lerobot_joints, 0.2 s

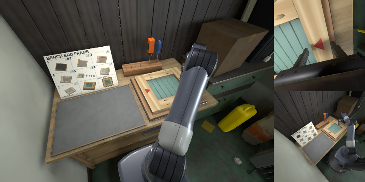R joints 45 59 44 1 76 -45, 501 -440 95, 3 0 -100, 0 -100 0, 72. Torso joints 507. Base. Head -20 49. Camera 15 125 680, 62 -23 -75, -35 -94 0
{"j1.pos": 45.3, "j2.pos": 59.2, "j3.pos": 43.8, "j4.pos": 1.1, "j5.pos": 75.9, "j6.pos": -45.4, "grip.pos": 66, "t1.pos": 506.6, "forward.pos": 0.0, "left.pos": 0.0, "turn_left.pos": 0.0, "pan.pos": -20.3, "tilt.pos": 48.7}

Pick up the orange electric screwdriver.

{"j1.pos": 46.1, "j2.pos": 54.6, "j3.pos": 47.3, "j4.pos": 6.5, "j5.pos": 72.6, "j6.pos": -49.1, "grip.pos": 58, "t1.pos": 506.5, "forward.pos": 0.0, "left.pos": 0.1, "turn_left.pos": 0.0, "pan.pos": -20.2, "tilt.pos": 48.6}
